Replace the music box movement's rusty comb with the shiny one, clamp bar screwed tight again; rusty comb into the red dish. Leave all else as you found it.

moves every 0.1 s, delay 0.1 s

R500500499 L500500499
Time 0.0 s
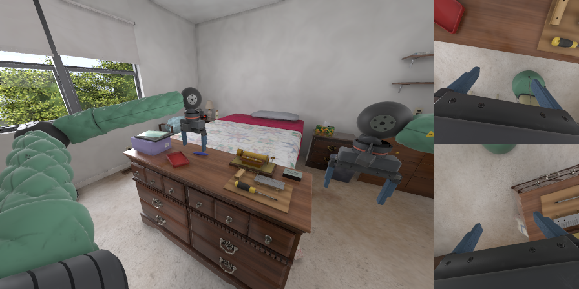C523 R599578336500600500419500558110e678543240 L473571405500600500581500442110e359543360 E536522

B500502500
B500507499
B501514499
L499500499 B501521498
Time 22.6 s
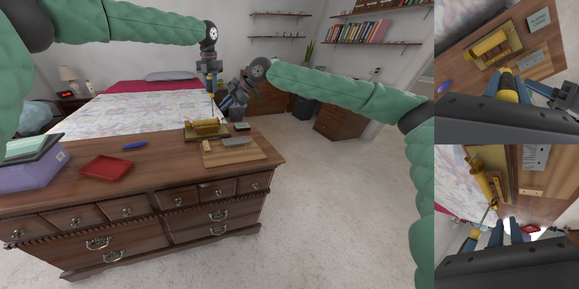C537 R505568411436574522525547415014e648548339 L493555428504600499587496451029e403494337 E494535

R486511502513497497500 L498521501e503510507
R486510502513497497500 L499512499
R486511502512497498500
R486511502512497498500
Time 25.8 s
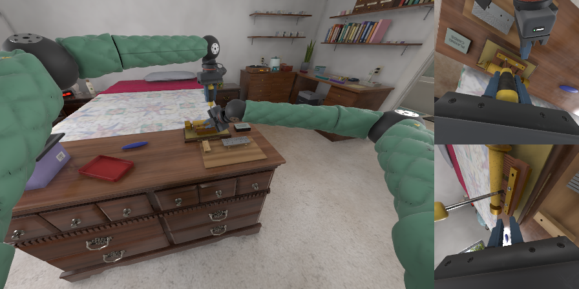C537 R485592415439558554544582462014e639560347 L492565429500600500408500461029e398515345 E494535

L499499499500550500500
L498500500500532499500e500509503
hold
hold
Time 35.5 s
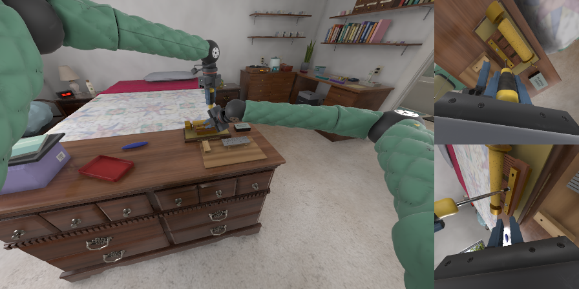C537 R485592416439558554544582462014e638560348 L492569430501600500556499583029e407494339 E494535

L500505499499448501500e517488497
L499505499499468500500e511494499
L499505498500487500500
hold
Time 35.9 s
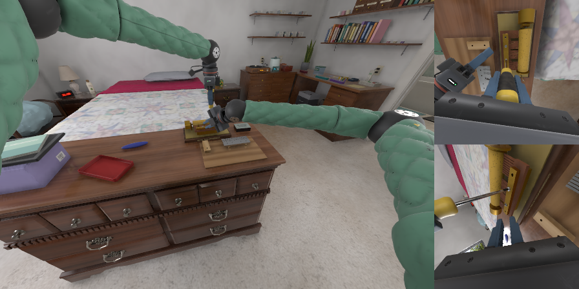C537 R485592416439558554544582462014e638560348 L492568430500600501501499600029e411488336 E494535

hold
L499500499499503500500
L499496499499505500500
hold
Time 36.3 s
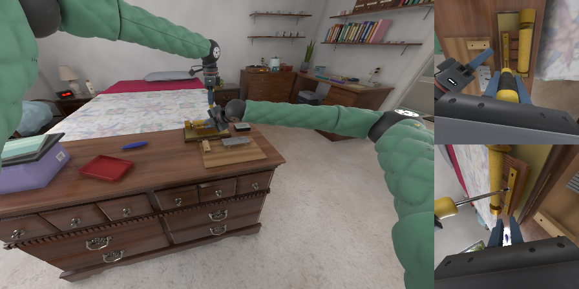C537 R485592416439558554544582462014e638559347 L492568430500600500503500600029e412487335 E494535

L498497498500505499500
L499499499500523500500e496511506
L499500499500542500500e493516509
L500500498500551500500
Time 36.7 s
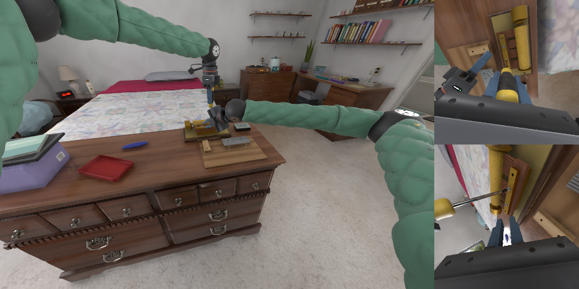C537 R485592416439558554544582462014e639559347 L492567429500600500527500596029e410489336 E494535

L500499498500554500500e489521509
L499500498500554500500e492521509
L500500498500553500500e493520508
L499500499500553500500e493520508
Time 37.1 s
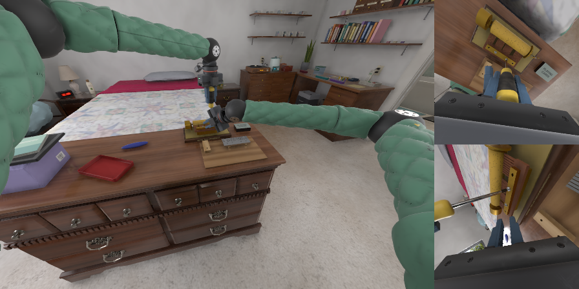C537 R485592415439558554544582462014e638559347 L492567429500600500588500548029e405496339 E494535

L499500499500554500500e494519508
L499500498500554500500
L499500498500553500500e495519507
L498500499500554500500e497517507
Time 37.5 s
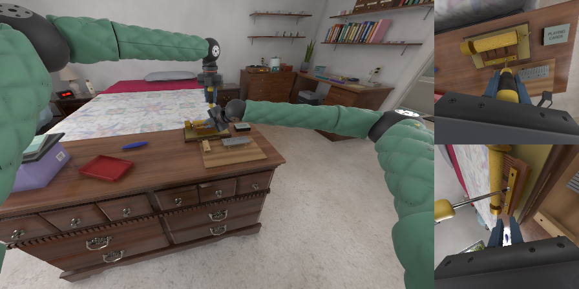C537 R485592415439558554544582462014e639559347 L492567429500600500595500469029e401504342 E494535

L499500499500553500500e497516506
L499500499500554500500
L499500499500553500500e498516506
L498500499500553500500
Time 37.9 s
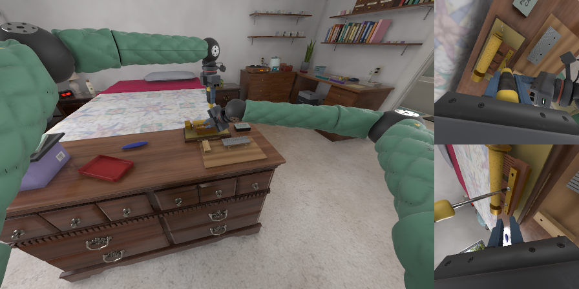C537 R485592415439558554544582462014e639559347 L492567429500600500545500411029e399510344 E494535

L499499499500554500500e499514505
L499501499500553500500
L500500500500554500500e501514505
L499500499500554500500
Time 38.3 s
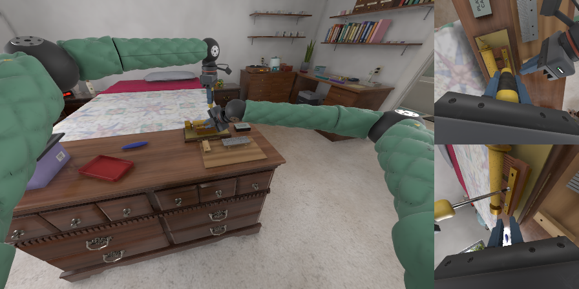C537 R485592415439558554544582462014e639560347 L492567429500600500467500406029e397516346 E494535

L499499498501553500500e500511504
L499500500500553499500
L499500500500553500500e501512504
L499501499500554500500
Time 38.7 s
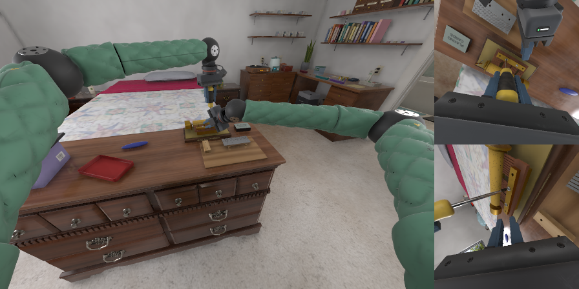C537 R485592415439558554544582462014e639559347 L492567429500600500409500459029e397520347 E494535

L500500498501549500500e500510503
L500505499500532500500
L500507499
L499506499
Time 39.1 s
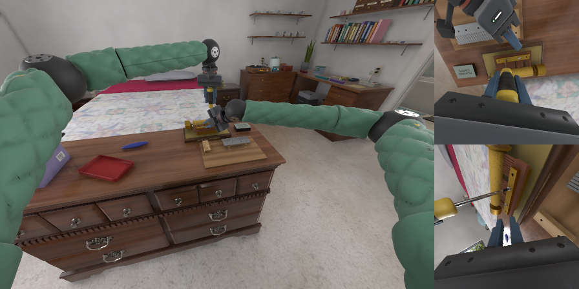C537 R485592415439558554544582462014e639560347 L492568429500600500401500515029e396525348 E494535

L498504498500496499500
L498504498500477499500e500500500
L499504499499457500500e504496500
L500504499499447500500e505494500
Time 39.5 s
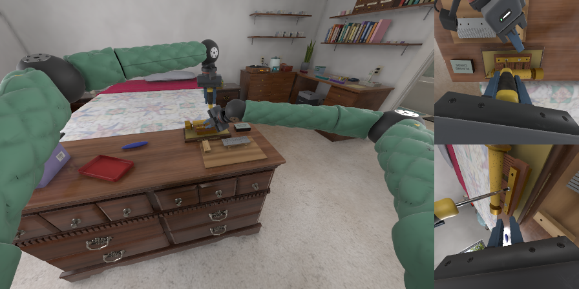C537 R485592416439558554544582462014e639560348 L492568429501600501400501493029e396524348 E494535

L499504499499445500500e504494500
L500504498500445500500e504492499
L500505498500445500500e504493499
L500505498500445500500e504493499
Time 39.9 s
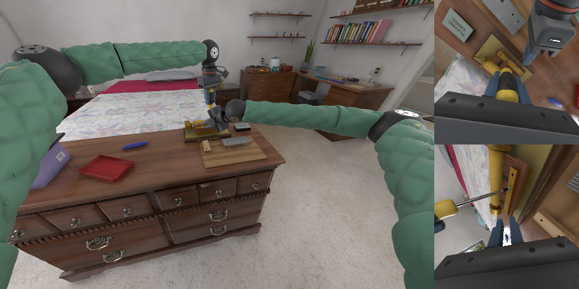C537 R485592416439558554544582462014e639560348 L492568429500600500435500424029e397520347 E494535

L500505498500444500500e504493499
L500505498500444500500e506492500
L500505500499445500500e506492499
L500505500499445500500e506491498
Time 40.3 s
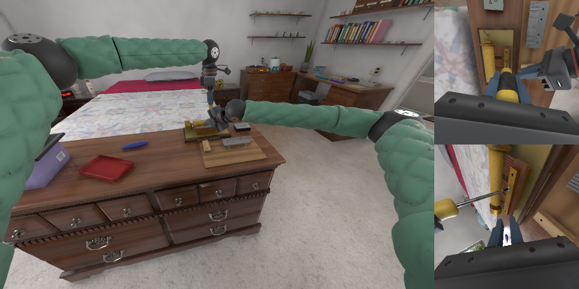C537 R485592416439558554544582462014e638560348 L492568429500600500511500401029e397515345 E494535

L500505499500444500500e507489498
L499505499500444500500e506490498
L499505499500445500500e507491499
L500505499500445501500e508490498
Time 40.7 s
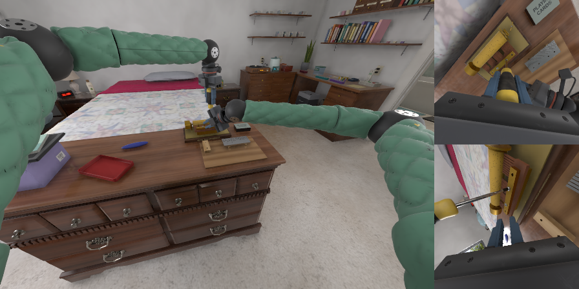C537 R485592416439558554544582462014e638560348 L492568429501600500580499440029e399509344 E494535

L500505499500445501500e509489498
L499505499500445500500e509488497
L499505499500444500500e510488497
L500505499500445501500e511488497
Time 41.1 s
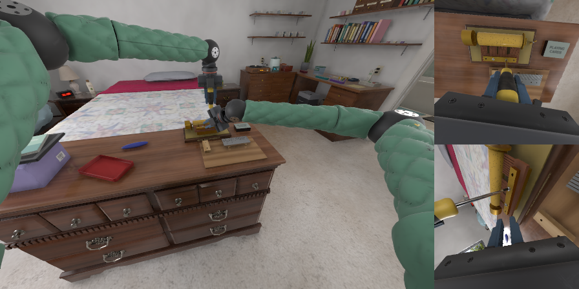C537 R485592416439558554544582462014e638559348 L492568429501600500599499517029e402502342 E494535

L500505499500446501500e512487497
L499505499500446500500e512487497
L499505499500445500500e513487496
L498505500499445500500e515486496
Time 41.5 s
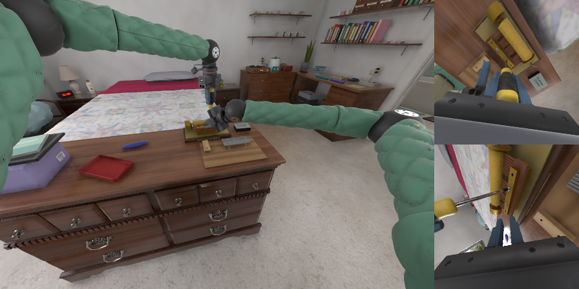C537 R485592416439558554544582462014e638560348 L492568430501600500556499583029e406495339 E494535

L499505498500448500500e515487497
L500505498500467501500e510493498
L500505498500488501500e506501502
Le503504504
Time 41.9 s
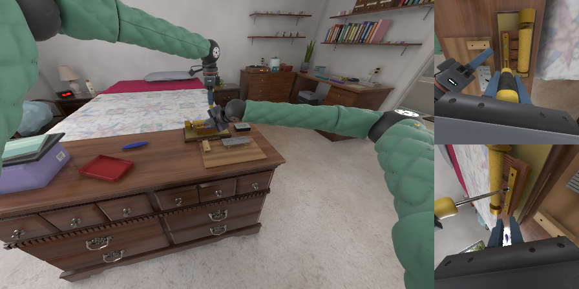C537 R485592416439558554544582462014e638560348 L492568430500600501501499600029e410489336 E494535

hold
L499504498
L499500499499503500500
L499496499499505500500
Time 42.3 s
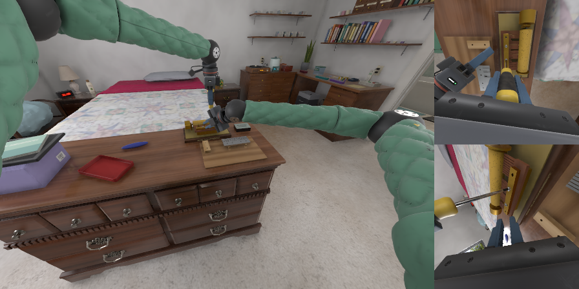C537 R485592416439558554544582462014e638560348 L492568430500600501501499600029e410489336 E494535

L499495499
L499496498500505500500
L500499499500523500500e497510505
L500501499500542500500
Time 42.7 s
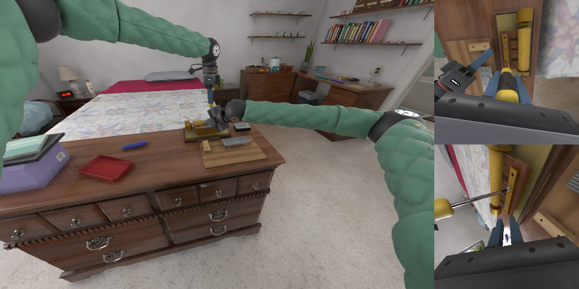C537 R485592416439558554544582462014e638560347 L492567429500600500511500599029e410489336 E494535

L499501499500552500500e490520508
L498500498500553500500
L498499498500553499500e491519508
L498500498500553499500
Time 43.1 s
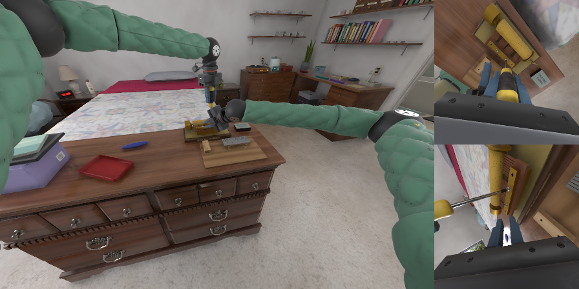C537 R485592415439558554544582462014e639559347 L492567429500600500577500564029e406496339 E494535

L500500499500553500500e494520508
L499501499500554500500e496518508
L500500499500553500500
L499500498500553500500e496518507
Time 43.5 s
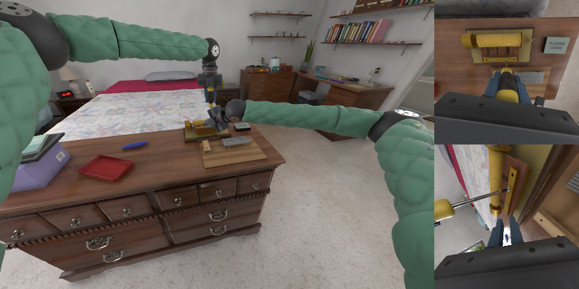C537 R485592415439558554544582462014e638560347 L492567429500600500599500489029e402503341 E494535

L499500499500553500500
L499499499500553500500e497516505
L499500499500552500500
L499500497501553500500e497515505
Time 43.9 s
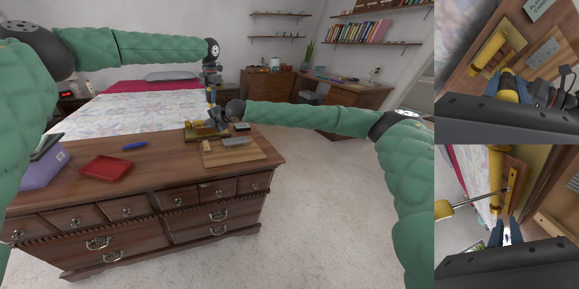C537 R485592415439558554544582462014e639559347 L492567429500600500561500421029e400509344 E494535

L499500498501553500500
L499499499500554500500e499514505
L499501499500554500500
L500500499500553500500e500512504
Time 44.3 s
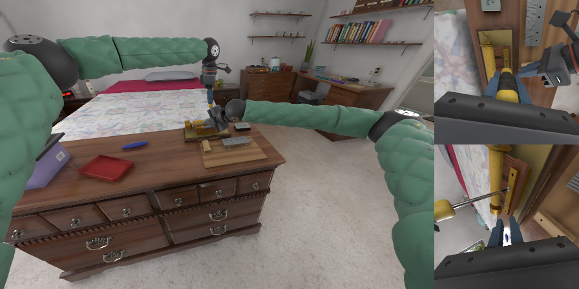C537 R485592415439558554544582462014e639560347 L492567429500600500485500401029e398515345 E494535

L499500499500553500500
L499499500500553500500e501512504
L499500500500553500500
L499500500500554500500e501512504
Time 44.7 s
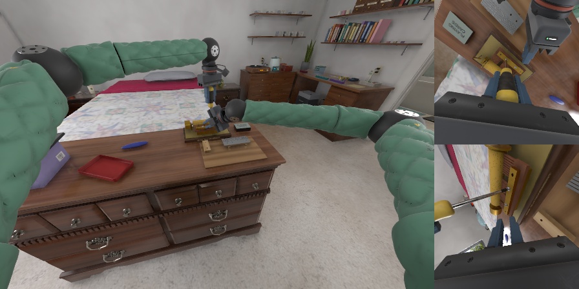C537 R485592415439558554544582462014e639559347 L492567429500600500419500442029e397520347 E494535

L500500499500553500500
L500500499500549500500e501511503
L500505499500531500500
L498507499500511499500
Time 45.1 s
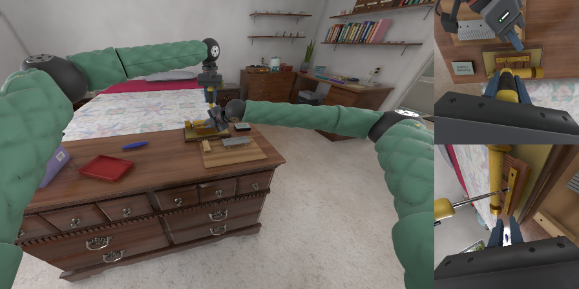C537 R485592415439558554544582462014e639559347 L492567429500600500401500511029e397524348 E494535

L498506499
L499504498500496500500
L501504498500477501500e503498500
L499504499499457500500e503494499
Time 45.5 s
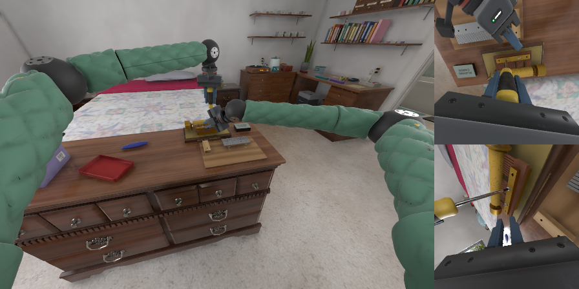C537 R485592416439558554544582462014e639560348 L492568429500600501400500509029e396525348 E494535

L498504499499447499500e503495500
L500504498500446500500e502496499
L499504498500444500500e504493500
L500505498500444500500e504493499
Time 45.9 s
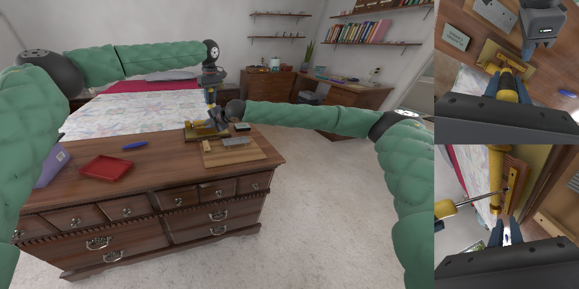C537 R485592416439558554544582462014e639560348 L492568429500600501421500438029e396522347 E494535

L500505498500444500500e504493499
L500505498500445500500e505491499
L499505500499446499500e504493499
L500505500499444500500e506493499
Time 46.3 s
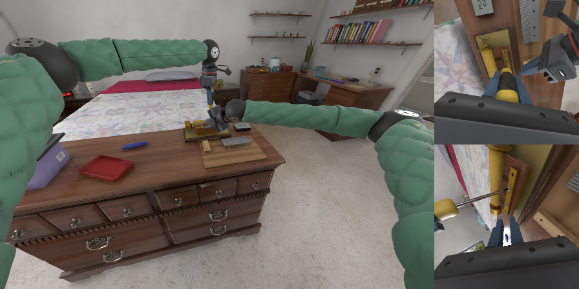C537 R485592416439558554544582462014e638560348 L492568429500600501491501400029e397516346 E494535

L500505498500444500500e505492499
L499505499500446500500e505491498
L500505499500444500500e506490498
L501505499500445501500e508490499
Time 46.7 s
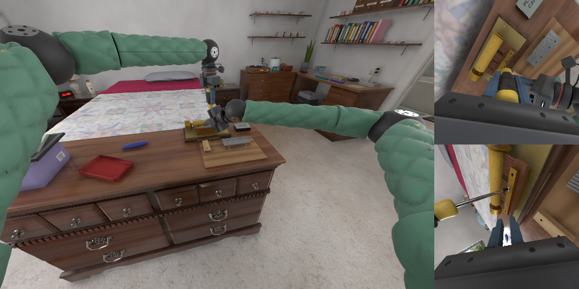C537 R485592416439558554544582462014e639559348 L492568429501600500566499425029e398511344 E494535

L500505499500445501500e508489498
L499505499500445500500e508490498
L499505499500445500500e508489497
L499505499500445500500e509488497
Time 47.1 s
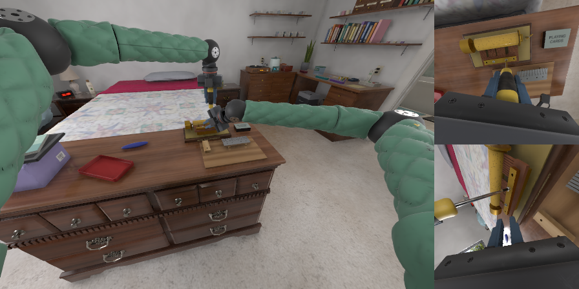C537 R485592416439558554544582462014e638560348 L492568429500600500600500496029e401505343 E494535

L499505499500444500500e510488497
L499505499500445500500e511487497
L500505500499446501500e513487497
L500505500499444501500e514487497
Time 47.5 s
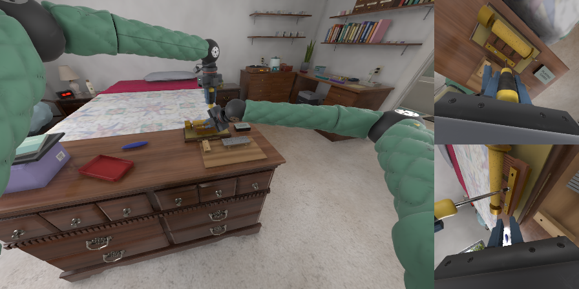C537 R485592416439558554544582462014e639560348 L492568430501600500572499570029e404498340 E494535

L499505498500445500500e513487496
L498505499500448500500e512487495
L498505498500467500500
L500505498500487501500
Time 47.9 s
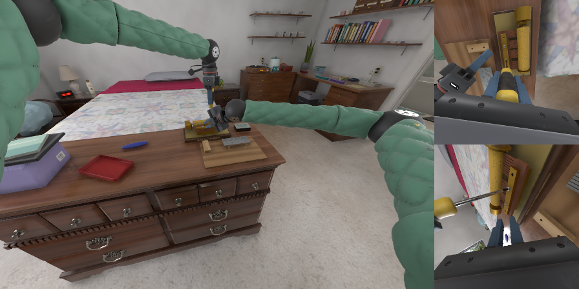C537 R485592416439558554544582462014e638560348 L492568430501600500505500600029e409491337 E494535

hold
hold
L498500499499502499500
L499496499499505500500
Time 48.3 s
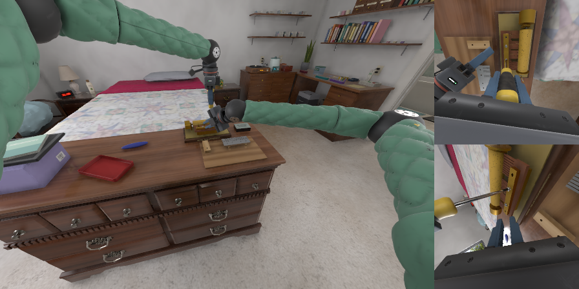C537 R485592416439558554544582462014e638560348 L492568430500600501501499600029e410490337 E494535

hold
L499497498500504500500
L498499498501522499500
L500499499500543500500e492517507
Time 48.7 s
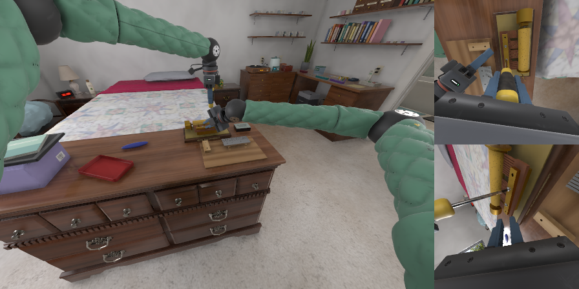C537 R485592416439558554544582462014e638560347 L492567429500600500511500599029e409490337 E494535

L499500499500552500500
L500500499500552500500e493519509
L499501498500553500500
L500499498500552500500e494518507
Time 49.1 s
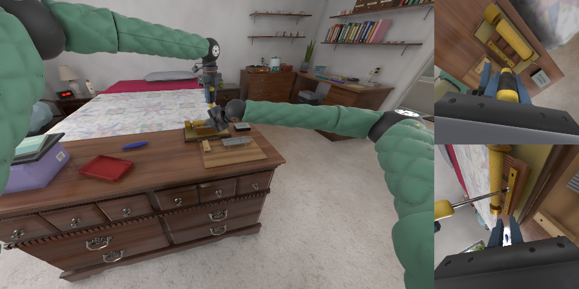C537 R485592415439558554544582462014e639560347 L493567429500600500577500564029e405497339 E494535

L498500498500554500500
L499499499500554500500e495518507
L499501499500554500500
L500500499500553500500e497517506
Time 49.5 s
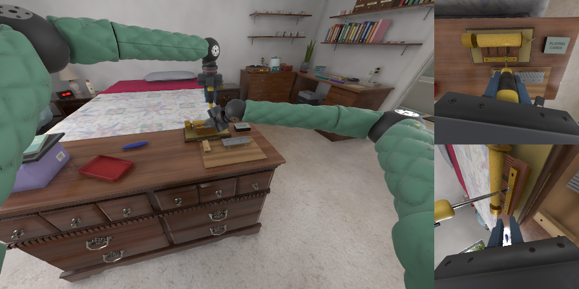C537 R485592415439558554544582462014e639560347 L492567429500600500599500489029e401504342 E494535

L498501499500553500500
L499499499500553500500e499515506
L499500499500553500500
L499500499500553500500e499514505
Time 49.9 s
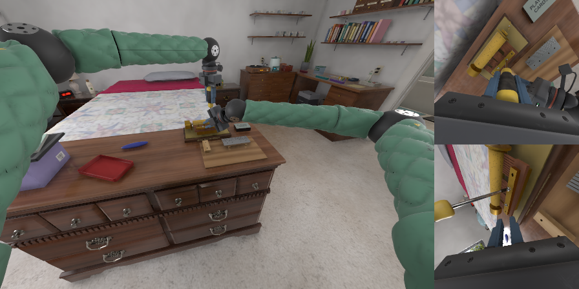C537 R485592415439558554544582462014e639559347 L492567429500600500561500421029e399510344 E494535

L499500499500553500500
L499500499500553500500e499515505
L499500498501553500500e498513504
L500500499500553500500e500513504
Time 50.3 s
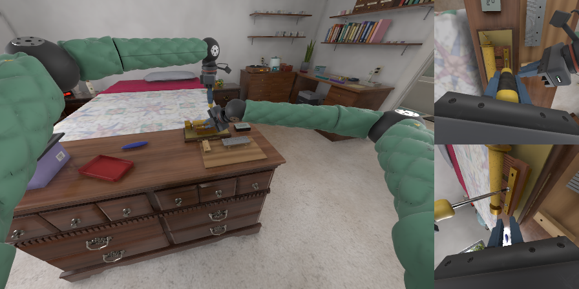C537 R485592415439558554544582462014e639559347 L492567429500600500486500401029e398516346 E494535

L499500499500553500500e501513505
L500500499500553500500
L499500499500554500500e500514504
L499500499500554500500e501510503
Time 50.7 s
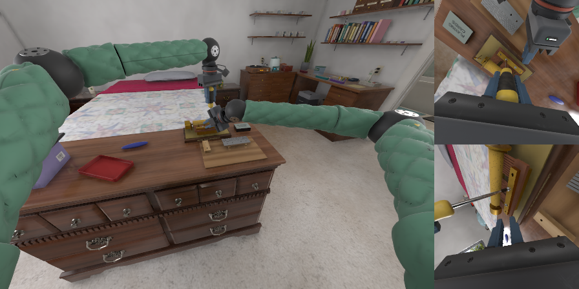C537 R485592415439558554544582462014e639560347 L492567429500600500419500442029e397521347 E494535

L498499500500553499500
L500500499500549500500e501511503
L499505499500531500500
L500507499
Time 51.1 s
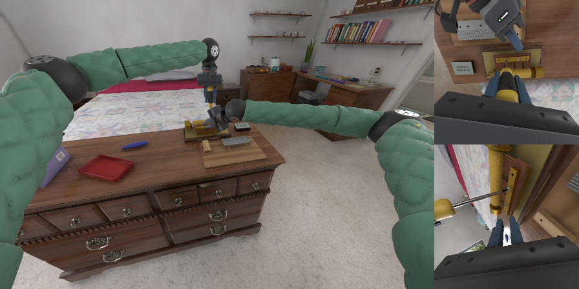C537 R485592415439558554544582462014e639559347 L492567429500600500401500511029e397525348 E494535

L499506499
L499504498500496500500
L500505498500477500500e501500500
L499505499499457500500e502497499
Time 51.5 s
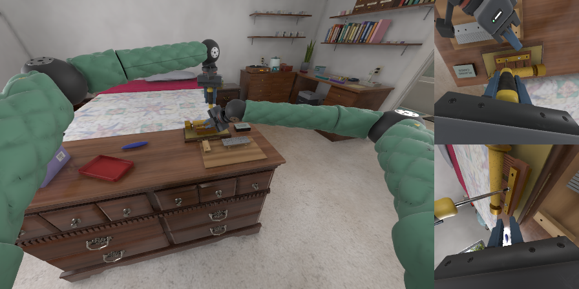C537 R485592416439558554544582462014e639560348 L492568429500600501400500509029e396526348 E494535

L500505499499447500500e503495499
L499505498500445499500e501495499
L500505498500444500500e502493498
L500505500499445500500e504495499
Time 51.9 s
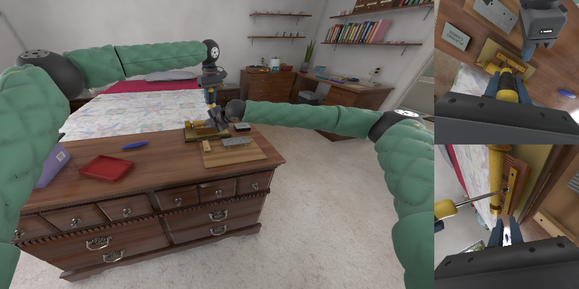C537 R485592416439558554544582462014e639560348 L492568429500600501422501438029e396522347 E494535

L500505500499445500500e504494499
L500505499500445500500e502494498
L500505498501446500500e502493498
L500505498501445500500e503492498
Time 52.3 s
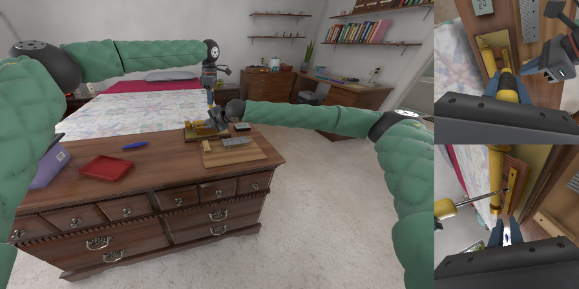C537 R485592416439558554544582462014e639560348 L492568429500600500492500400029e397518346 E494535

L500505499500445500500e504492498
L500505499500444500500e505491498
L500505499500444500500e506490498
L499505499500446500500e506491498
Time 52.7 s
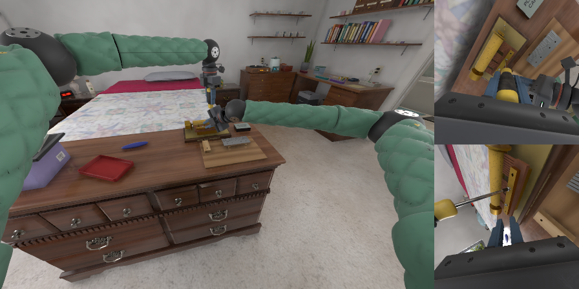C537 R485592416439558554544582462014e638560348 L492568429500600500574500432029e399511344 E494535

L499505499500445500500e507490498
L499505499500445500500e508488498
L500505499500445501500e509489498
L500505499500446501500e509490498
